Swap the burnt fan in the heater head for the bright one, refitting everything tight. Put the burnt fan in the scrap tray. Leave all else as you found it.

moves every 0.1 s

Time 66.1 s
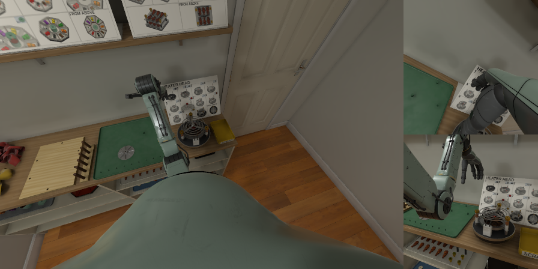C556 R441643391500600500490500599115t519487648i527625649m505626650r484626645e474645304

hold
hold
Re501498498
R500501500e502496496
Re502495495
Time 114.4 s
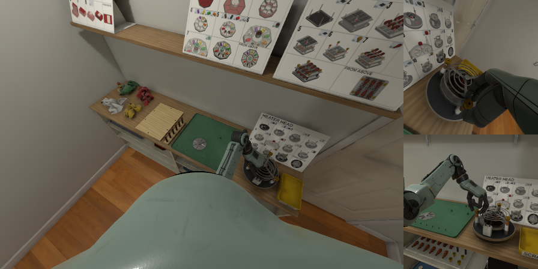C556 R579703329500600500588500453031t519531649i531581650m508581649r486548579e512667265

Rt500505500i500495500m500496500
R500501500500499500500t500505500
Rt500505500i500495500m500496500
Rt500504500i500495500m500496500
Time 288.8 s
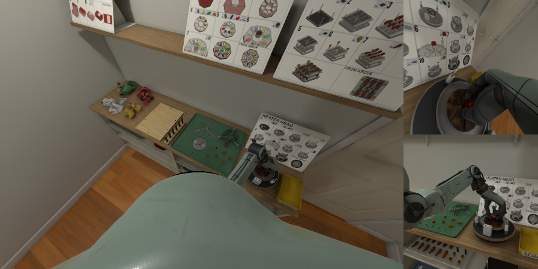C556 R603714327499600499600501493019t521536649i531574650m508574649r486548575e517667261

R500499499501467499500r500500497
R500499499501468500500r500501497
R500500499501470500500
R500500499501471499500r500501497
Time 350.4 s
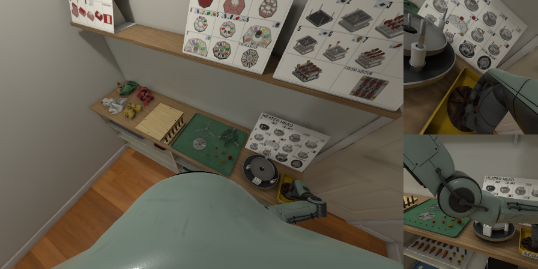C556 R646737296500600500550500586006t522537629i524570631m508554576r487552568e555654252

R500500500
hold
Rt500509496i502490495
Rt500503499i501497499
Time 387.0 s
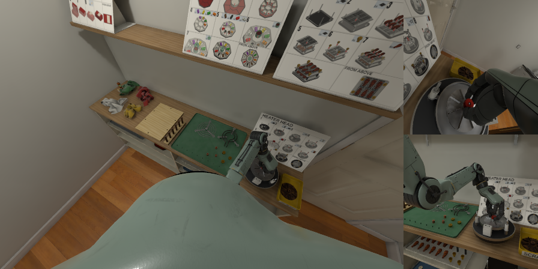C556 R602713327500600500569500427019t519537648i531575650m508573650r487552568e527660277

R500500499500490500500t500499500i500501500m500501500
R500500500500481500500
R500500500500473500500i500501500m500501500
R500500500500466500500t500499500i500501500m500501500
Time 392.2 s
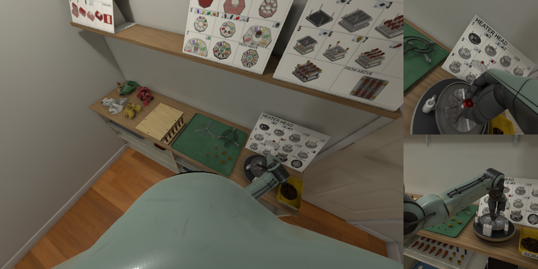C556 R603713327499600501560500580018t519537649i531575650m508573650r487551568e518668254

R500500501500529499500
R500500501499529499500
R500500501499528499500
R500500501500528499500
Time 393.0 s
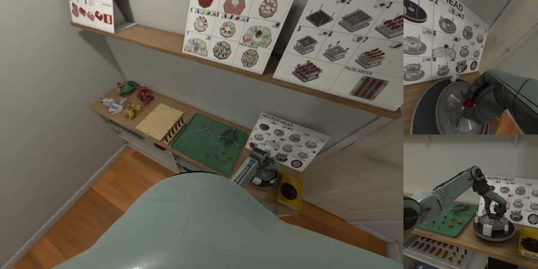C556 R602713327500600501600500502018t519537649i531575650m508573650r487551568e515668257

R500500501499535500500
R500500501499536500500
R501500500499536501500
R501500500499535501500
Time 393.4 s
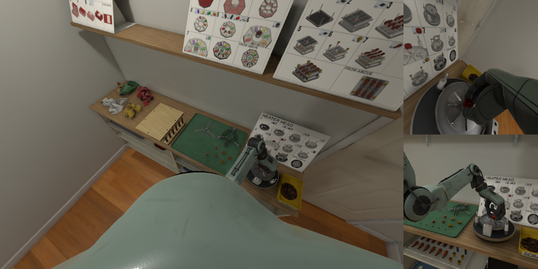C556 R603714327500600501587500450018t519537649i531575650m508573649r487551568e521665268

R500500500499531501500
R500500500499524501500
R500500500499513501500
hold
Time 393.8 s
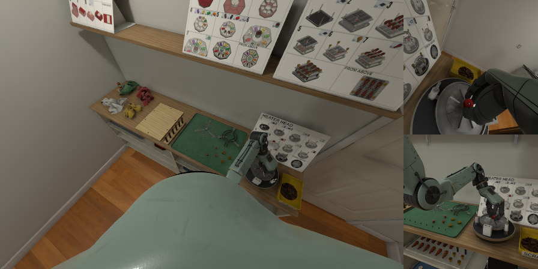C556 R602714327500600500569500427018t519537649i531575650m508573650r487551568e526660277

hold
Rt502511497i499494498m500496499
R501500500500498500500t501504499i500498499m500499499
R500500500500491500500t500499500i500501500m500501500
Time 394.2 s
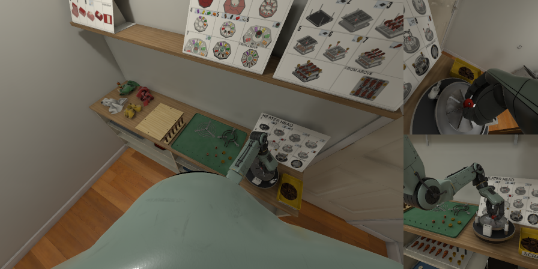C556 R602714327500600500571500430020t519536649i531575650m508574650r487551568e527660277

R500500500500481500500
R500500500500472500500t500499500i500501500m500501500
R500501500500466500500i500501500m500501500
R500500500500464500500t500497500i500503500m500503500
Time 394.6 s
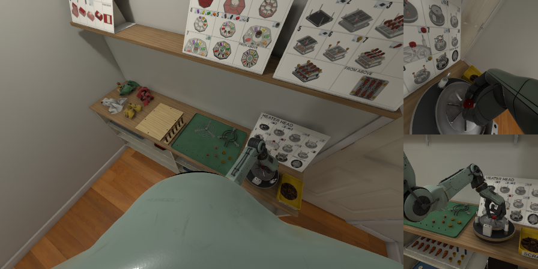C556 R603714327499600499594500467023t520534649i531577650m508576650r487551568e521665268

R500500500501464499500t500495500i500505500m500507500r500499503
R500500499501465499500r500498507
R499500499501466500500t500498500m500503500r500497508
R499500500501468500500r500499507
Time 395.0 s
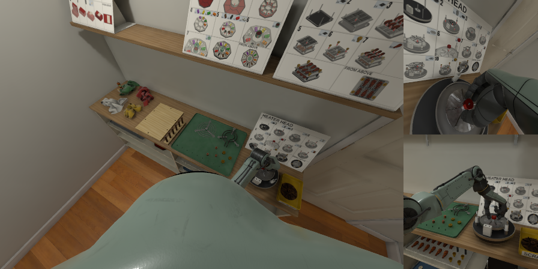C556 R603713327500600499598500519033t519530649i531581650m508582650r487549575e515668257

R500500500501470500500t500501500r500499505
R500501500501471500500r500500503
R500501500501471500500r500500502
R500500500500472500500
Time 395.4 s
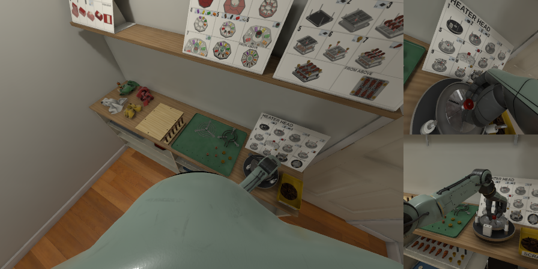C556 R603714327500600500580500560032t519530649i531581650m508581650r487548579e514668253

R500500499500472500500
R500500499501471501500
R500500500501470501500
R500500501500469500500
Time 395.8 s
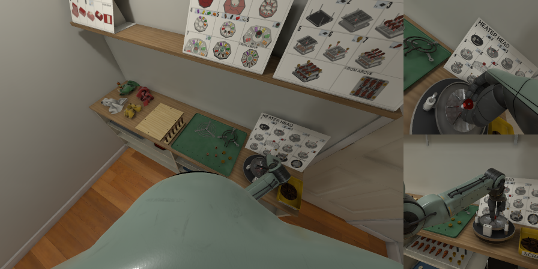C556 R603713327501600500546499589032t519531649i531581650m508581650r487549580e519668254

R500501500500467501500
R500500500500465501500
R500500500500464501500
R500500500500464501500
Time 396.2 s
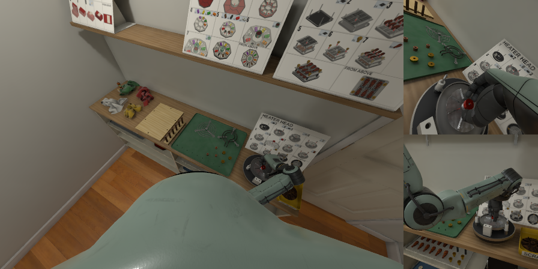C556 R602714327501600501495499600032t519531649i531581650m508581650r487549580e530664258

R500499500499464501500
R500499500499463501500
R500500500499464501500
R500500500499470501500
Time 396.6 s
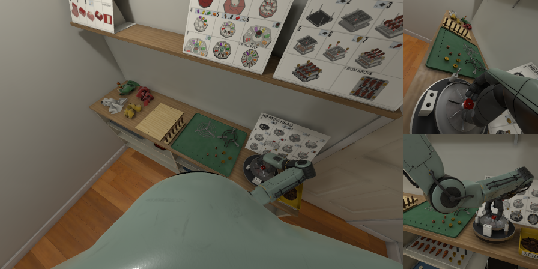C556 R602714327501600500444500583032t519531649i531581650m508581650r487549580e545657265

R500499500499477501500
R500499499500487501500
hold
hold
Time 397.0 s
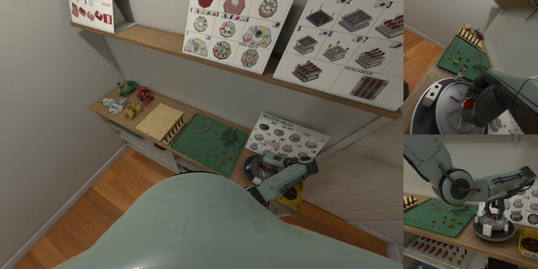C556 R603714327500600501431499573032t519531649i531581650m508581650r487549580e551653269

R499500500499500500500
hold
R500500501t500503500i500498500m500498500
Rt500506500i500495500m500495500
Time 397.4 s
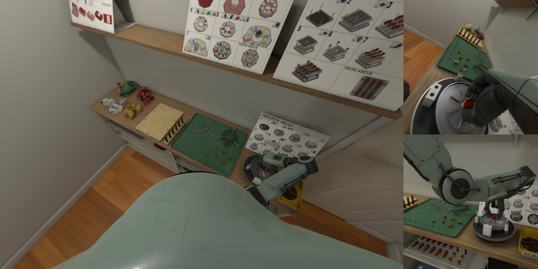C556 R602714327500600500431500573029t519532649i531580650m508580650r487549580e551653269

Rt500506500m500495500
Rt500506500i500495500m500495500
R500500500500501500500t500500499i500495500m500495500
Ri500495500m500495500
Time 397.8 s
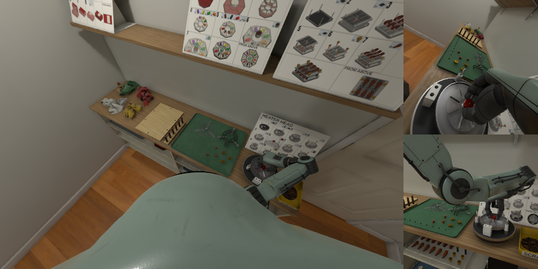C556 R603714327500600500432500573021t519534649i531575650m508574650r487549580e551653269

Rt500505499i499499500m500499500
Rt501512498i499498499m500498499r500500498
R500500499500502500500t502518496i499496498m500496497r500500496
R500500500500510500500t502518495i499493497m500495497
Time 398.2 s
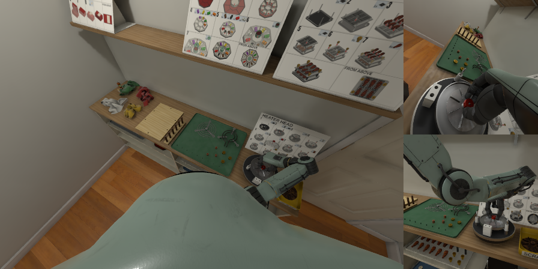C556 R602714327500600500434500575019t519537649i531575650m508574650r487549577e551653269

R499500500500519500500t502516496m499493497r500500496
R499500500500528500500i498492498r500500497
R499500500500534499500r500500497
R499500500501536499500m500494498r500501497
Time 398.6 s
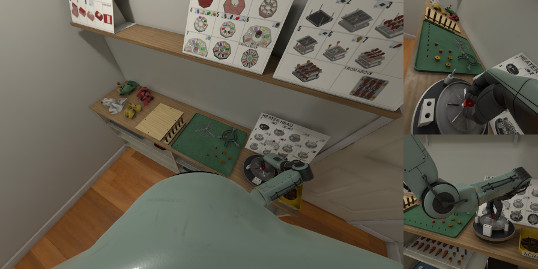C556 R603714327500600499473501596018t519537649i531575650m508574649r487549573e541660263

R499500501501536500500
R500500501500537500500r500501497
R500500501500537499500
R499500501500535499500r500501497
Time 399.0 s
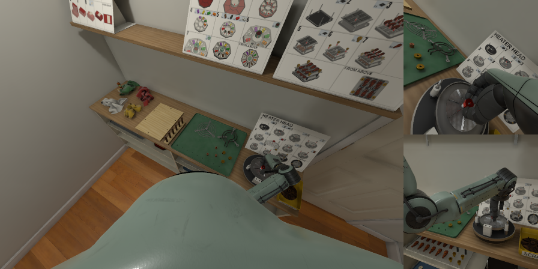C556 R603714327499600500528500596019t519537649i531575650m508574650r487550570e526666256

R500500500500534499500
R500500501500532499500
R500500501500530499500r500501499
R500500500500529499500
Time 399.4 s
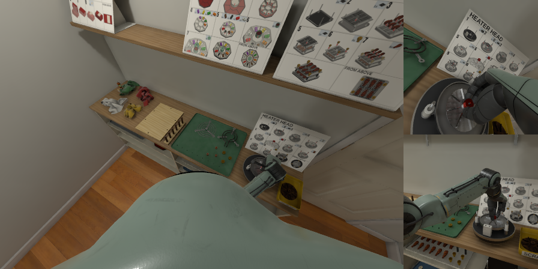C556 R602714327499600500569500573018t519537649i531575650m508574650r487551568e517668253

R500500500500529499500
R500500501500528499500
R500500501500528500500
R500500500500529500500
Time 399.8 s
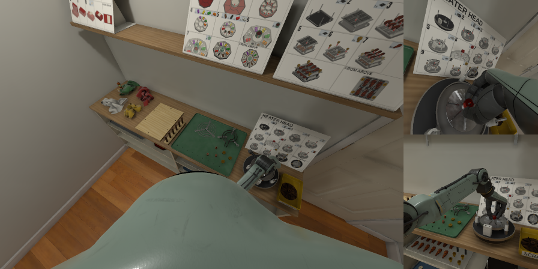C556 R602714327500600501593500537018t518537649i531575650m508574650r487551567e513668254

R501500500499530500500
R501500501499531500500
R500500501499533500500
R500501500499535500500
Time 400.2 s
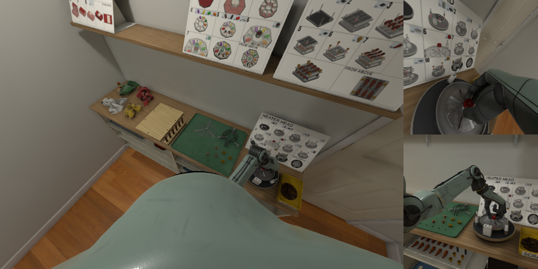C556 R602714327500600501599500489018t518537649i531575650m508574650r487551567e516667260

R501501500499536500500
R501500500499536500500
R501500500499535501500
R501501500500530501500
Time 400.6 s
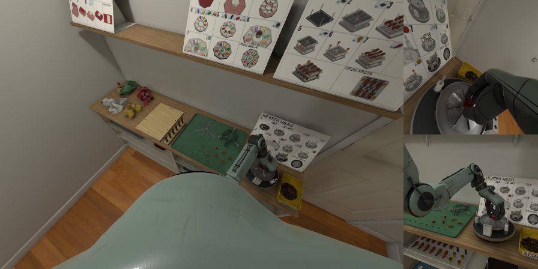C556 R603714327501600500580500440018t518537649i531575650m508574650r487552567e523663271

R501500500500524501500
R500500500499514501500
hold
hold
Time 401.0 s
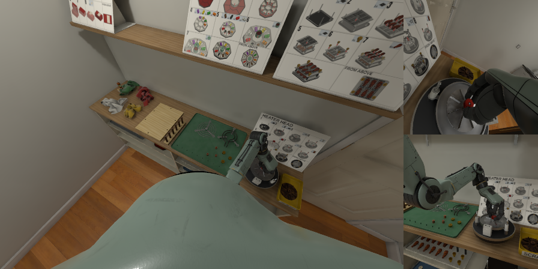C556 R602714327500600500569500427018t518537649i531575650m508574650r487552567e527660277

Rt503512497i499494498m500496498
R500501499500498500500t501504499i500498499m500499499
R500501499500490500500t500499500i500501500m500501500
R500500500500481500500
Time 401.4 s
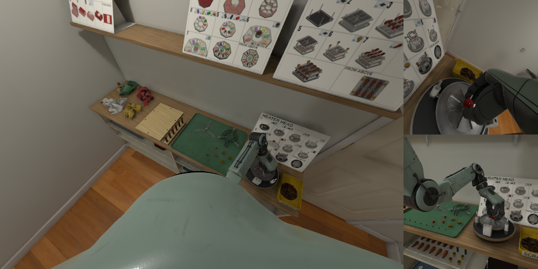C556 R602714327500600500576500435021t519535649i531576650m508575650r487551567e526661276

R500500500500473500500t499499500i500501500m500501500
R500500499500466500500i500501500m500501500
R500500499500463500500t500497500i500503500m500503500
R500500500501463500500t500494499i500506500m500507500r500499503
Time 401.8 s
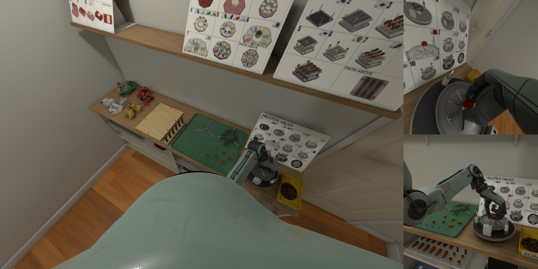C556 R603714327500600499598500481026t518533649i531578650m508577650r487551567e519666265

R500500500501465500500t501495499i500504500m500506500r500499506
R500500500501467500500t501498500m500503500r500499507
R500500500501468499500r500499507
R500500500501470499500t501502500r500499506
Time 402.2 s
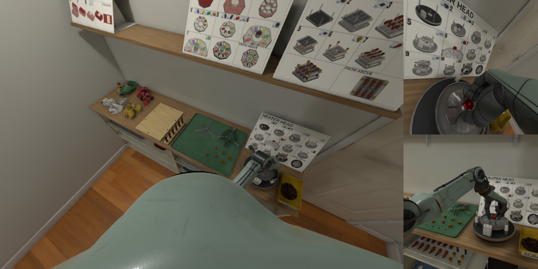C556 R603714327500600499595500530033t519530649i531581650m508582650r487550576e514668256

R499500499501471500500r500498505
R500500500501471500500
R500501500500471500500
R500501500500472501500
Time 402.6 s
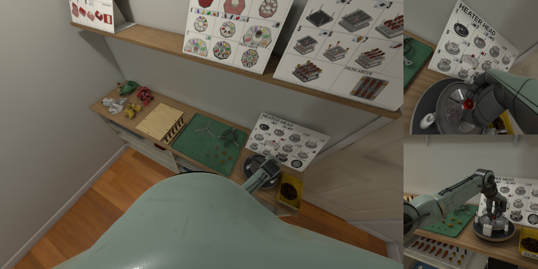C556 R602714327501600499573500568032t520531649i531581650m508582650r487548580e514668253

R500500500501472501500
R500500500501470501500
R500500500500468500500
R500500500500467500500
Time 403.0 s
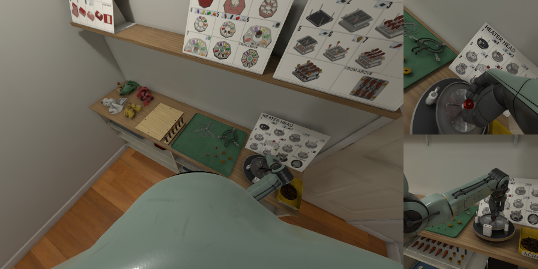C556 R602714327501600500535500594032t520531649i531581650m508582650r487548580e521667254

R500500500500466501500
R501500500500464501500
R501500500500463501500
R500499500499463501500
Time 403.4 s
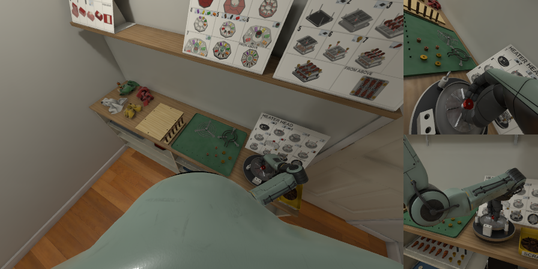C556 R603714327501600501481500598032t520531649i531581650m508582650r487548580e534663259

R500499499499464501500
R500499500499465501500
R499500500499469501500
R499500500499476501500
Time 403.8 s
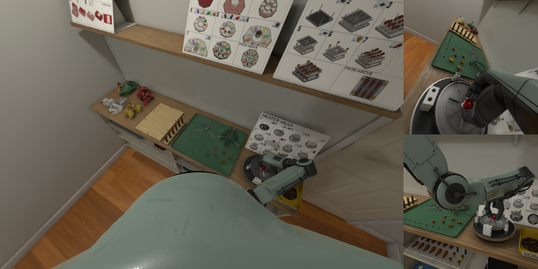C556 R602714327501600501437500577032t520531649i531581650m508582650r487548580e548655267

R499499500499487501500
hold
hold
hold
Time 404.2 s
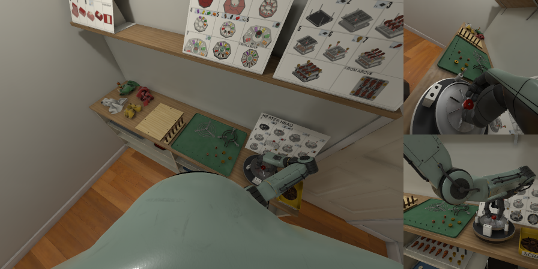C556 R602714327500600500431500573032t520531649i531581650m508582650r487548580e551653269

hold
Rt500501500i500498500m500499500
Rt500504500i500494500m500495500
R500500500
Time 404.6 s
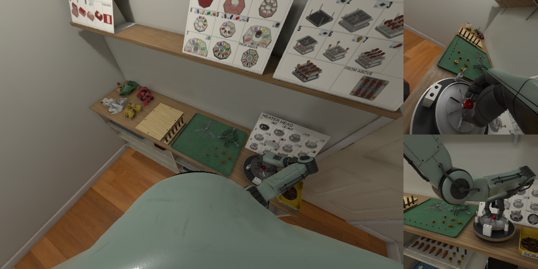C556 R602714327500600500431500573026t520533649i531578650m508579650r487548580e551653269

Rt500504500i500494500m500495500
R500500500500501500500t500499500i500494500m500495500
Ri500497500m500495500
Ri500500499m500495500
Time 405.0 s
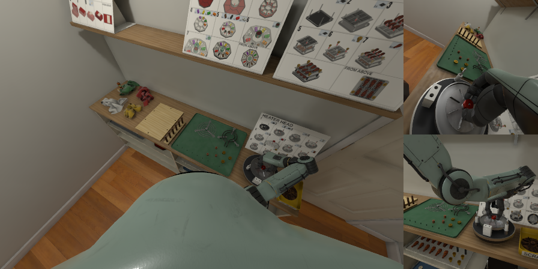C556 R602714327500600500432500573022t519532649i531574651m508573650r487548580e551653269

R500500499500502500500t500503500i499496499m500499500
R500500499500510500500t501509498i499494498m500498498r500501498
R501500499500519500500t501512497i499492498m500496497r500500496
R500500499500527500500t501512497i499492498m500495497
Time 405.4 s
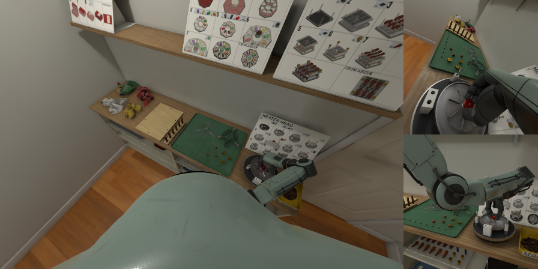C556 R602714327499600500448500586019t519535648i531573650m508574649r487548577e547656266

R500500499500534499500t502512497i499491498m500494498r500500496
R500500500501537499500t502513497m500493498r500500497
R500500500501537500500i498491497r500500497
R500500499500536500500t503513497i498492497r500501497
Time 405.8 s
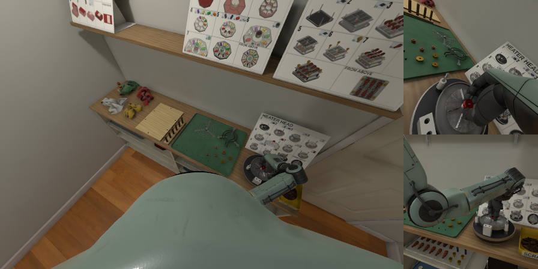C556 R603714327499600500501500600019t518535648i532572650m509573650r487548573e534663259

R500501499500536499500
R499501499500535499500r500501497
R499500499500534499500
R499501500500532499500m499494497r500501497
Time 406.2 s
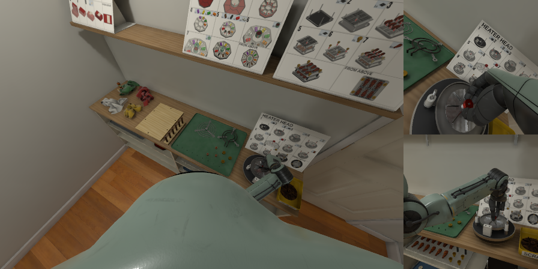C556 R603714327500600500551500586019t519535648i532572650m508573650r487550570e520667254

R499501500500530499500
R499500500500529500500
R499500500499529500500r500502499
R499501500499528500500
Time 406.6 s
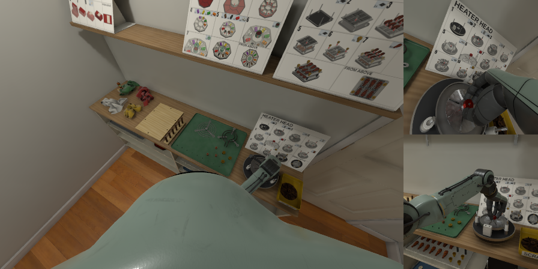C556 R603714327500600500583500556019t519535648i531572650m508573649r487551568e514668253

R499500500499528499500
R499500500499529499500
R499501500499530500500
R499501500500531500500
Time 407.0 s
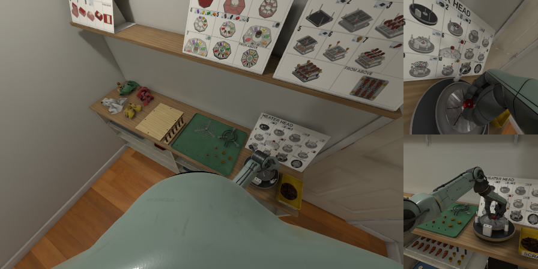C556 R603714327500600501599500514019t519535648i531572650m508573649r487552567e514668256

R499501500499533500500
R499501500499535501500
R499501500499536501500
R499501500499536501500
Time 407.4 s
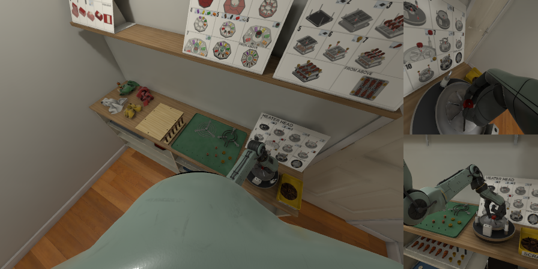C556 R603714327500600501593500462019t519535648i531572650m508573649r487552567e519666265

R499500501499535501500t504513496i498491497m500495498
R499500501498530501500
R500501501498523501500
R500500500499513501500
